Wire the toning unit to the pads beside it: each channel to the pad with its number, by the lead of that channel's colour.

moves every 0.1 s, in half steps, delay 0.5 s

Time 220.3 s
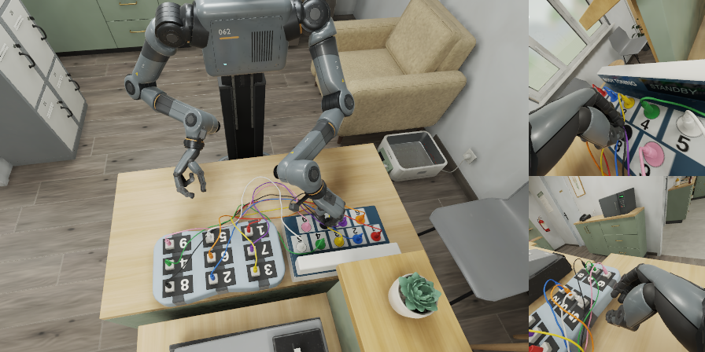C557 R450701365544565437412517456024t517527624i525567624m506567625r487540567e389683468 L555711344501600500407501536001t517461623i524444625m506443625r486458556e568673435

hold
L500508500
L500512500
L500516500
L500522500
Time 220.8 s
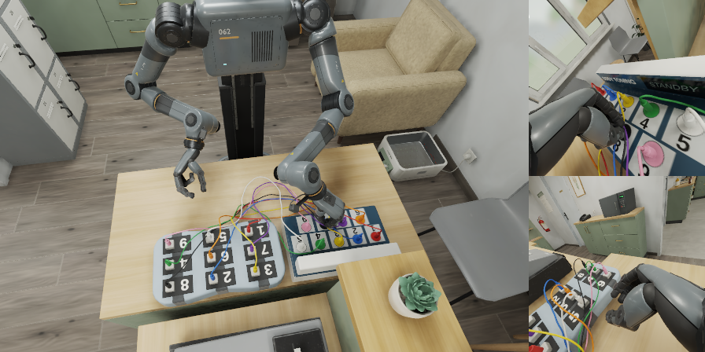C557 R450701365544565437412517456024t517527624i525567624m506567625r487540567e389683468 L555712344501600500407501536001t517461623i524444625m506443625r486458556e568673435

L500526500
L500530500
L500534500
L500536500
L500538500
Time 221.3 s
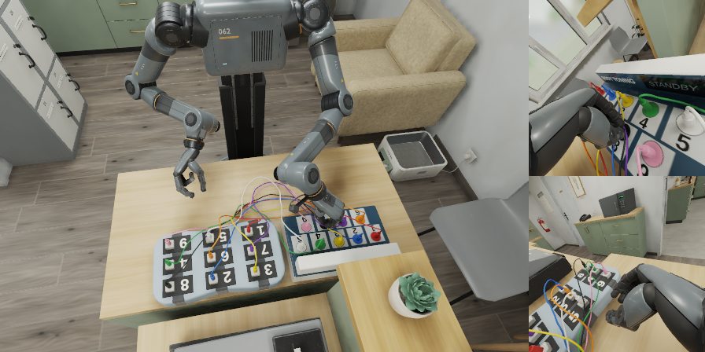C557 R450701366544564437412517456024t517527624i525567624m506567625r487540567e389683468 L555713344501600499407501536001t517461623i524445625m506443625r486458556e568673436

L502540499
hold
hold
hold
L500530500t505470485i499516493m500516492r500500501
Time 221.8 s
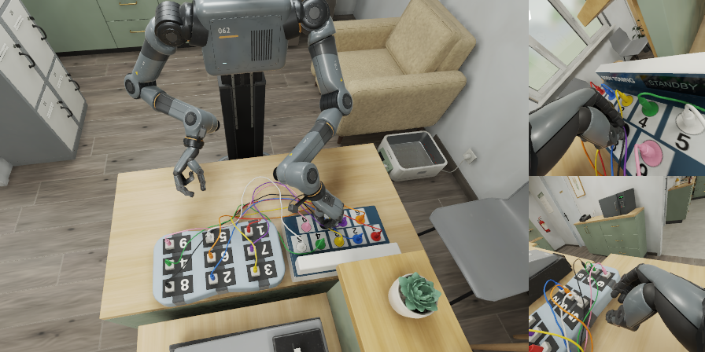C557 R450701366544564437412517456024t517527624i525567624m506567625r487540567e389683468 L555714344502600498407502536001t517461623i524445625m506443624r486458556e567674436

L500522500t502486494i500505497m500506497r500501504
L502514499t501505500i501493500m500495500r500500507
L500506500t500512501i501489500m500491500r500502509
L500502500t500513501i501489501m500491501
L499496498t500512501i501491501
Lt500506500i501494500m500496500
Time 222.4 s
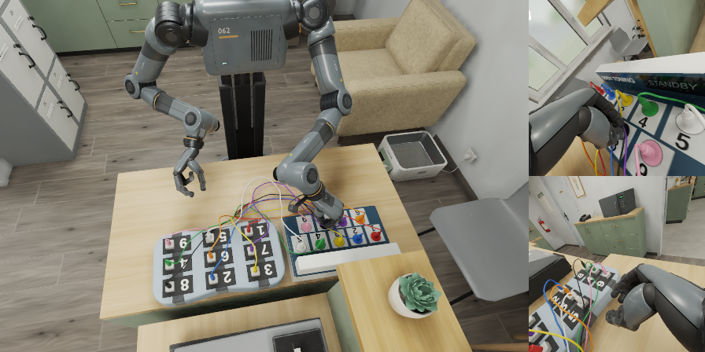C557 R450701366544564437412517456024t517527624i525567624m506567625r487540567e389683468 L555714344502600498407502536001t517461623i524445625m506442624r487458557e567674436

L500496500t500501500m500498500
Lt500498500m500501500
Li500501500
Lt500498500i500503500
hold
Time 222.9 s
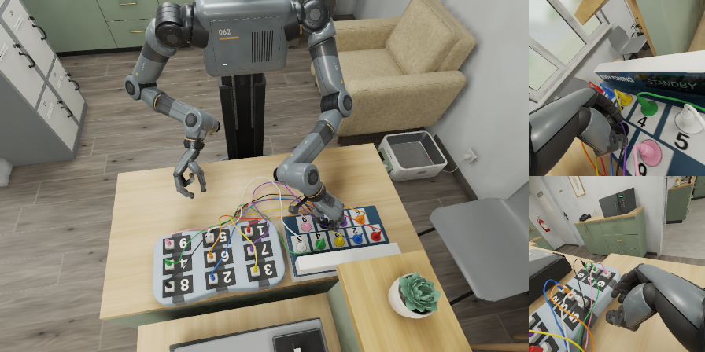C557 R450701365544565437412517456024t517527624i525567624m506567625r487540567e389683468 L555714344501600500407501536025t517475624i525432625m506433625r487460567e567674436

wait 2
L500482500
L500462500
L500450500e511486491
L501448502
L501458502
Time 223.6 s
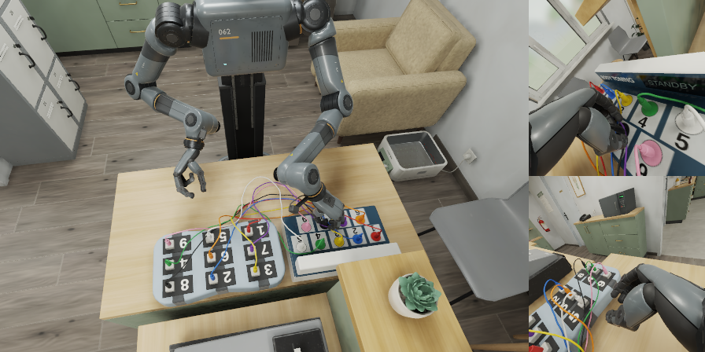C557 R450701365544565437412517456024t517527624i525567624m506567625r487540567e389683468 L555714344501600500407501536023t517473624i525433624m506433625r487460567e567674436

L500476500
L500488500
L499492498
hold
hold
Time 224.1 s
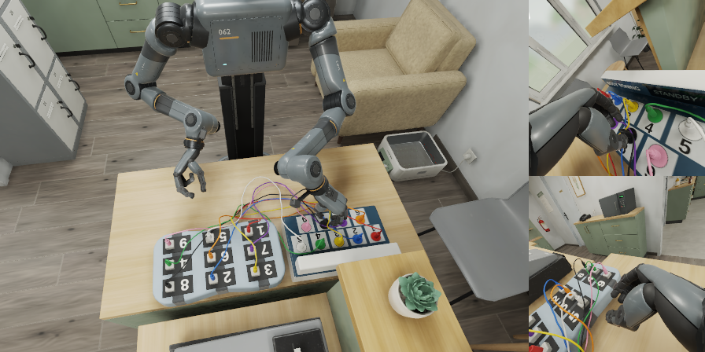C557 R450701365544565437412517456024t517527624i525567624m506567625r487540567e389683468 L555704344501600499407501536023t517473623i525433624m506433625r487460567e569671434

hold
L493494478500494500500
L486486457500488500500
L482486443500484500500
L480490439500482500500
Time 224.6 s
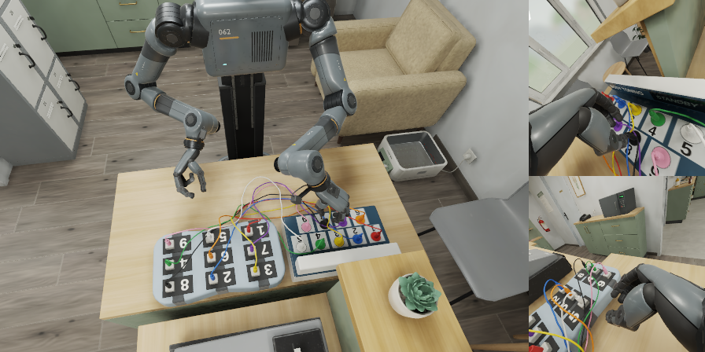C557 R450701365544565437412517456024t517527624i525567624m506567625r487540567e389683468 L555700344501600500407501536023t517473623i525433624m506433625r487460567e569670433

L483494452500486500500
L490498466498490501500
L496500479498494501500
L498500489499496498500
L498500494
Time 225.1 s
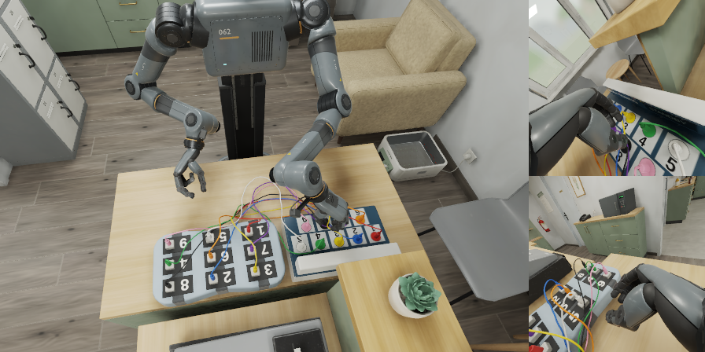C557 R450701365543565437412517456024t517527624i525567624m506567625r487540567e389683468 L552698334500600500404500527023t517473623i525433624m506433625r487460567e562665426

hold
hold
hold
hold
L500516500
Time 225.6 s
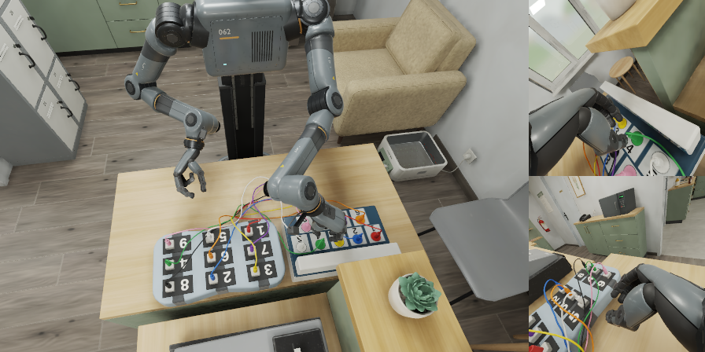C557 R450701365544565437412517456024t517527624i525567624m506567625r487540567e389683468 L549697327500600500402500520023t517473623i525433624m506433625r487460567e552657418

L498532501
L498536501499500503500
L500536500
L500536500
L500536500
L500528500
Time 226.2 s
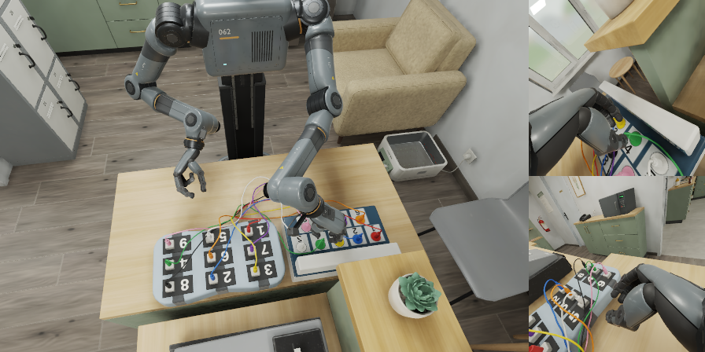C557 R450701365544565437412517456024t517527624i525567624m506567625r487540567e389683468 L549700326500600500402500520023t517473623i525433624m506433625r487460567e551657418

L498520501
L498514501
L501508502
hold
L500500500
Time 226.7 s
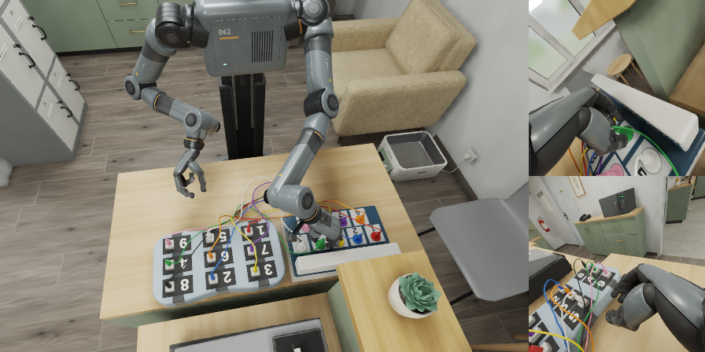C557 R450701365544565437412517456024t517527624i525567624m506567625r487540567e389683468 L549710327499600500402499520023t517473623i525433624m506433625r487460567e549660419

hold
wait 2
L501500502499500498500t500496500i500504500m500505500
hold
Lt500496500i500504500m500505500
Lt500496500i500504500m500505500
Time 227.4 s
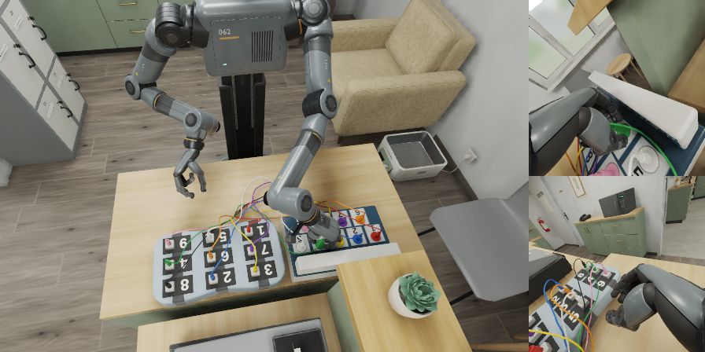C557 R450701365544565437412517456024t517527624i525567624m506567625r487540567e389683468 L549712327499600500402499520023t517473623i525433624m506433625r487460567e548661419

Lt500496500i500504500m500501500
Lt500496500i500504500m500499500
Lt500496500i500504500
Lt500496500i500504500
Lt500496500i500504500
L501502502t500499500i500501500m500501500
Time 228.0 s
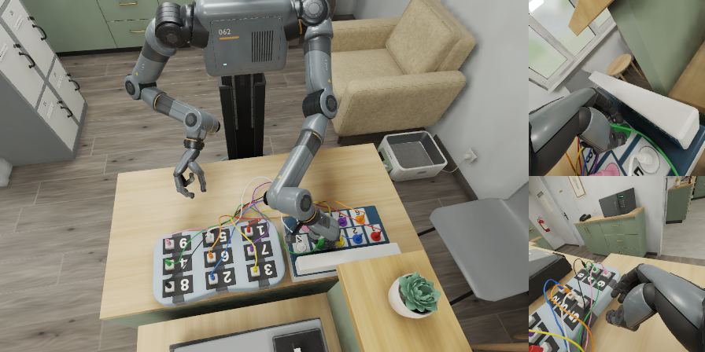C557 R450701365544565437412517456024t517527624i525567624m506567625r487540567e389683468 L549713327500600499402500520013t517468624i525438624m506439625r487460567e548661420

Lt501490496i500505498m500506497r500500498
Lt502483493i499508496m500510496r500500497
L500500500t503477490i499512495m500512494r500500497
Lt503477490m500513495r500500497
Lr500500497
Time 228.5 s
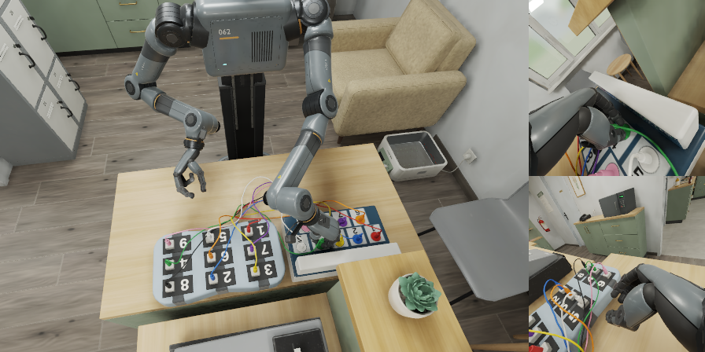C557 R450701365544565437412517456024t517527624i525567624m506567625r487540567e389683468 L549712327500600499402500520006t517463624i524443625m506438625r487460567e548661420

L499500498r500500497
L499504498r500500497
L499510498
L500516500t503477490i499510496m500514494r500499497
L500524500t503474487i499511495m500515493
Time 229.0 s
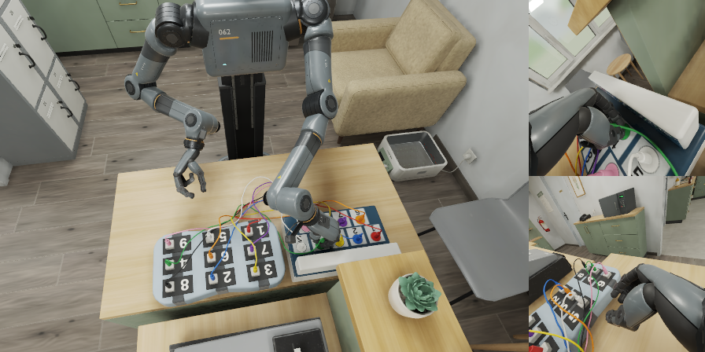C557 R450701365544565437412517456024t517527624i525567624m506567625r487540567e389683468 L549713327500600500402500520000t517460622i524447623m506440624r487460563e548661420

L500530500t504471485i499513494m500517492
L500532500t504470484m500518491r500499499
L502534499
L502536499r500499499
hold
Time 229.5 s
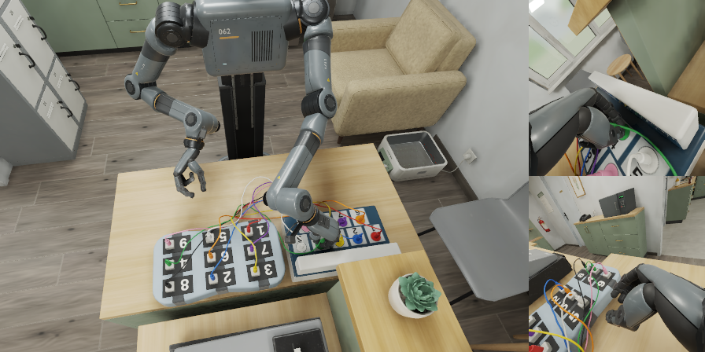C557 R450701366544565437412517456024t517527624i525567624m506567625r487540567e389683468 L549713327500600499402500520000t517459622i524448623m506439625r487460559e547660419

hold
hold
L503522501t502484494i500506498m500510497
L503518501t499500500i500501500m500501500
L504510499t500501500i500499500m500499500
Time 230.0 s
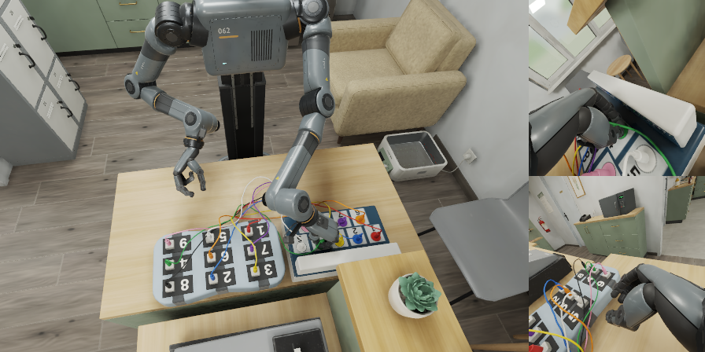C557 R450701366544564437412517456024t517527624i525567624m506567625r487540567e389683468 L548715326501600499402501520000t516458622i524450622m506438624r487458557e546660419

L503504501t500501500i500498500m500499500e510498501
L502498503t501501499i500497500m500498500e511498498
L502496503t501501499i500496500m500498499
Lt501510500i501487501m500493499r500501504
L503496501t501510501i502483502m500493500r500502506
Lt500509501i502483502m500496500r500502507
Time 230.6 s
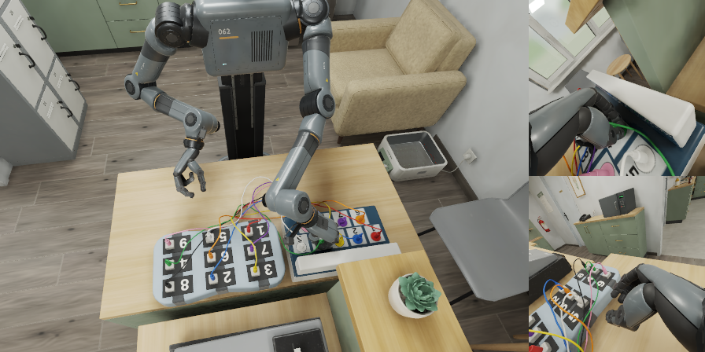C557 R450701365544565437412517456024t517527624i525567624m506567625r487540567e389683468 L548715326500600499402501520001t516461623i524450623m506437624r486458556e546661419

Lt500504501i501493501m500501501r500501506
Li500501501m500503501
Lm500504501
L500496500m500503500r500500501
L501476502
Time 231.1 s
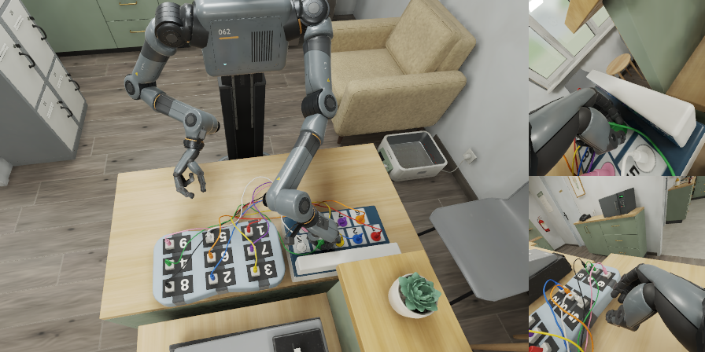C557 R450701365544565437412517456024t517527624i525567624m506567625r487540567e389683468 L549715326500600500402500520018t517468622i525438623m506430624r487459560e548660419

L501454502r500500501
L498440501
L501434504
L507442526502508499500
L517462551502516499500
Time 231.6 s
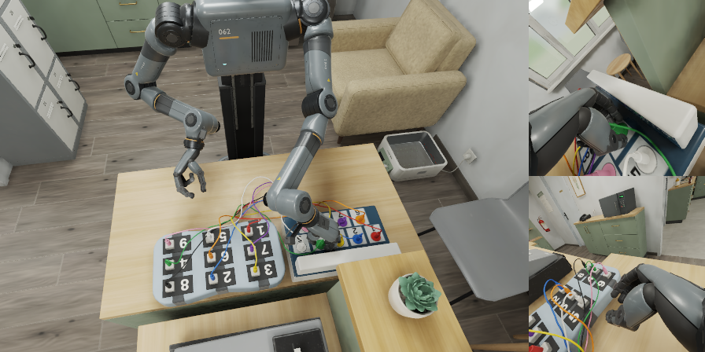C557 R450701365544565437412517456024t517527624i525567624m506567625r487540567e389683468 L549714326500600499402500520023t517473623i525433625m506433625r487460566e548660419

L524488570500518500500e576548555
L527510575501520502500
L519536555503516501500
L509554528
L500556507
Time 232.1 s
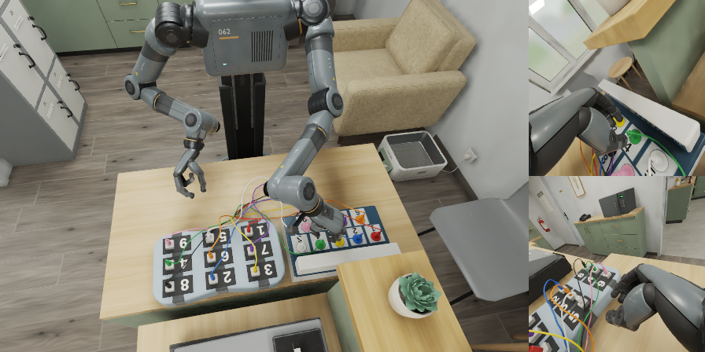C557 R450701365544565437412517456024t517527624i525567624m506567625r487540567e389683468 L549699329500600499403500522023t517473623i525433625m506433625r487460567e554660420

L498548501
L498534501500502500500
L501524502
L501514502
L500508500
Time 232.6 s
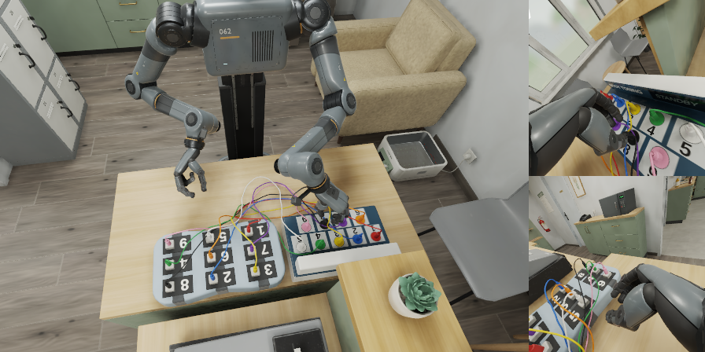C557 R450701366544565437412517456024t517527624i525567624m506567625r487540567e389683468 L555703344500600499407500536023t517473623i525433625m506433625r487460567e568671434

hold
L500502500
hold
hold
hold
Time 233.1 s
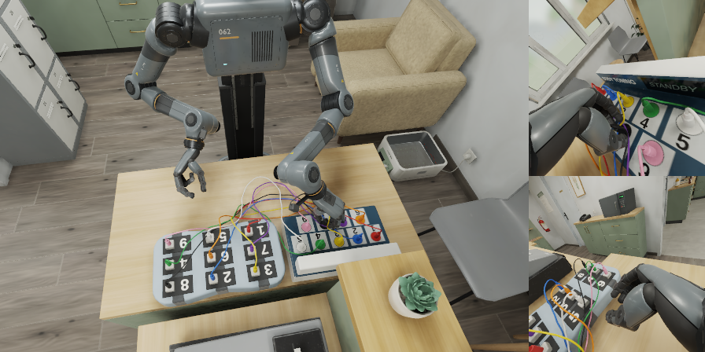C557 R450701365544565437412517456024t517527624i525567624m506567625r487540567e389683468 L555712344500600500407500537023t517473623i525433625m506433625r487460567e567673436

L500502500t500496500i499506500m500505500
L500504500
L500504500t500496500i499506500m500505500
Lt500496500i499507500m500506500
Lt500496500i499507499m500505500
Lt500496500i499508499m500506500
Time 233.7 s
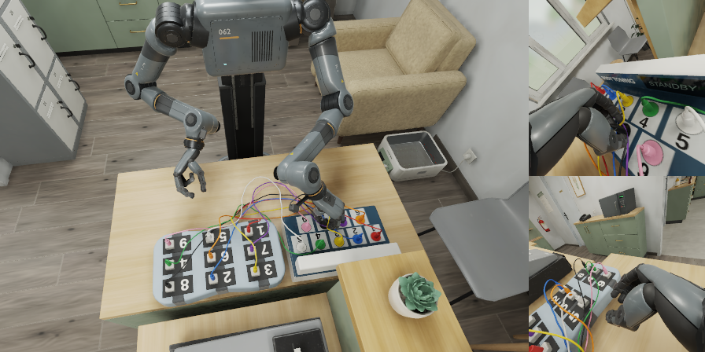C557 R450701365544565437412517456024t517527624i525567624m506567625r487540567e389683468 L555713344500600500407500537023t517473623i525433625m506433625r487460567e567674436

Lt500496500i499508499m500500499
Lt500496500
L497500502501500502500t501492498i499507498m500506498
Lt503479492i499513494m500514495r500500497
L498498501t505468484i498520490m500520491
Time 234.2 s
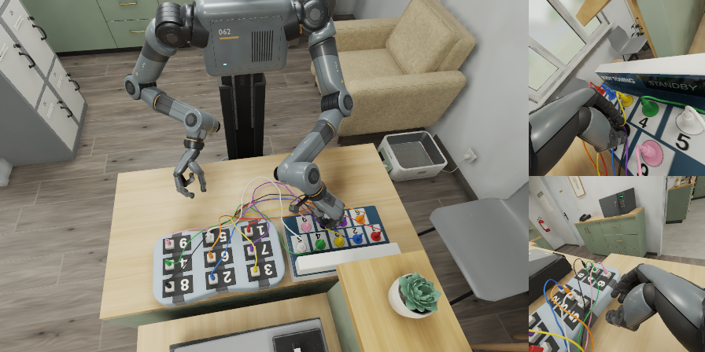C557 R450701365544565437412517456024t517527624i525567624m506567625r487540567e389683468 L555713344500600500407500536009t517467623i525441626m506441625r487460567e567674436

L498496501t505466483i498521490m500520490r500500497
L498492501t505467483r500500497
L498488501r500500497
L498486501t505467483i498521491m500520489r500500497
L498482501r500500497
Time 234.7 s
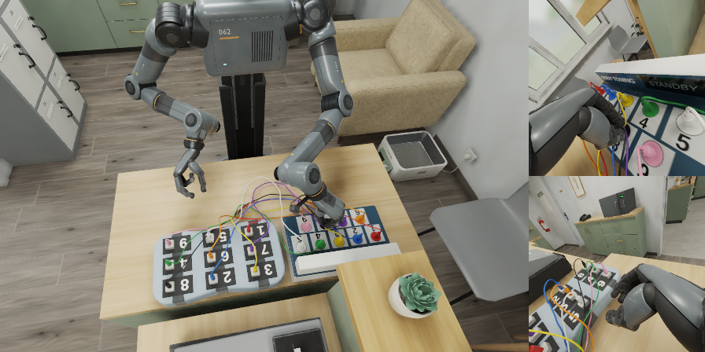C557 R450701365544565437412517456024t517527624i525567624m506567625r487540567e389683468 L555713344500600500407500536003t517463624i524444626m506443625r487460566e567674436

L497478502
L497478502t505466482i498521490r500499498
L496484501
L499490498t504468484i498519491m500519490r500499498
Lt503475490i499515494m500516493r500499498
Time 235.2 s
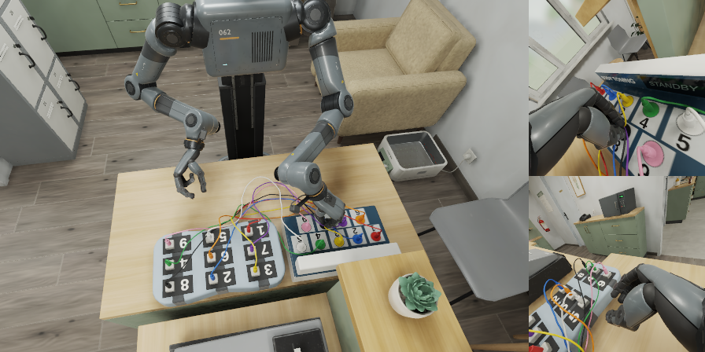C557 R450701365543565437412517456024t517527624i525567624m506567625r487540567e389683468 L555713344500600501407500536001t517462623i524445625m506443626r487460561e567674436

hold
Lm500516492r500499499
L501498502t504473489i499516494r500499500
hold
L501500504
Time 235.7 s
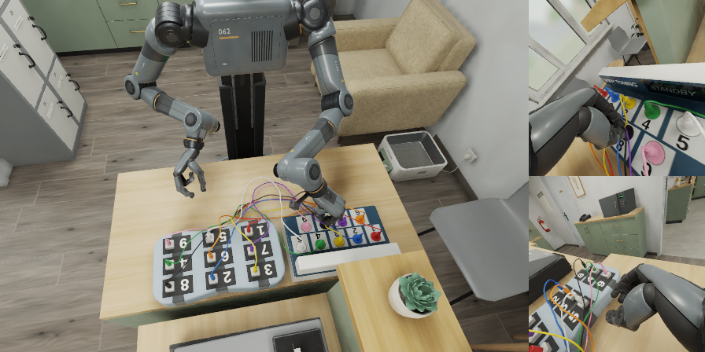C557 R450701365544565437412517456024t517527624i525567624m506567625r487540567e389683468 L554709344500600500407500537001t517462623i524446625m506444625r487459558e568673435

L502500511
L503500515
L502498513
L501502509
L499506503
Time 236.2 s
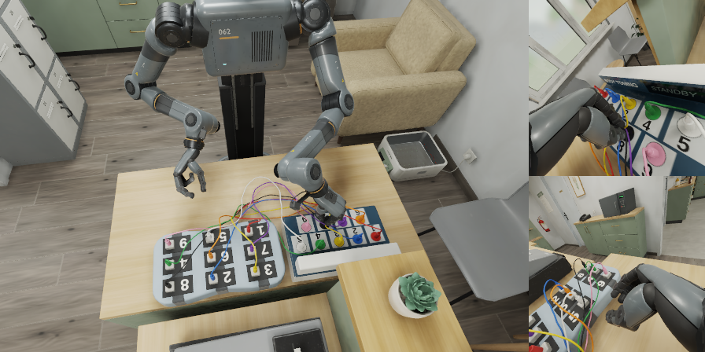C557 R450701365544565437412517456024t517527624i525567624m506567625r487540567e389683468 L555708344500600500407500536001t516463624i524447626m506444626r486457556e568673435

L500508500
L500506500e504498499
L498504501e504496499
hold
L500500500
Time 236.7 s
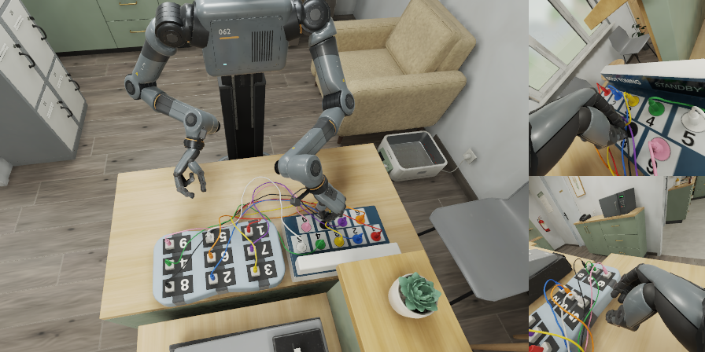C557 R450701365544565437412517456024t517527624i525567624m506567625r487540567e389683468 L555708347500600500407500536001t516463624i524447626m506444626r486457557e569674437

hold
hold
L499500496
L498500489
L497500485
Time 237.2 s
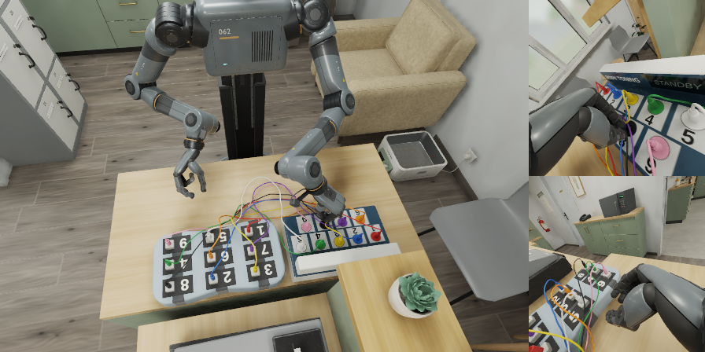C557 R450701365544565437412517456024t517527624i525567624m506567625r487540567e389683468 L555710347500600500407500536001t516463624i524447626m506444626r486457557e569674437

L497500485
L497500485
L498500487
hold
L498500497
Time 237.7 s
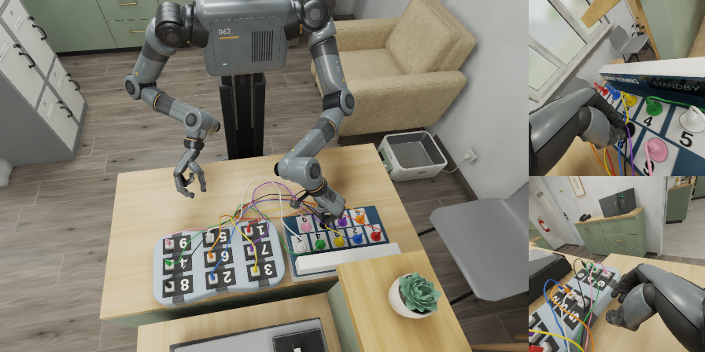C557 R450701365544565437412517456024t517527624i525567624m506567625r487540567e389683468 L555710345500600500407500536001t516463624i524447626m506444626r486457557e569673436

hold
hold
hold
L498500494
L498500487
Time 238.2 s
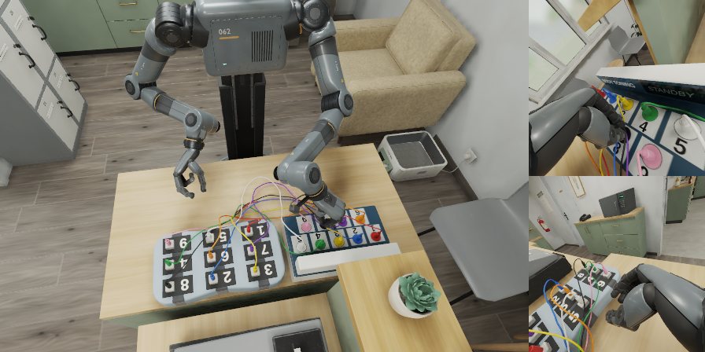C557 R450701365544565437412517456024t517527624i525567624m506567625r487540567e389683468 L554710342500600500407500536001t516463624i524447626m506444626r486457557e567672434

L496500483
L496500483
L496500483
L496500483
L497500488
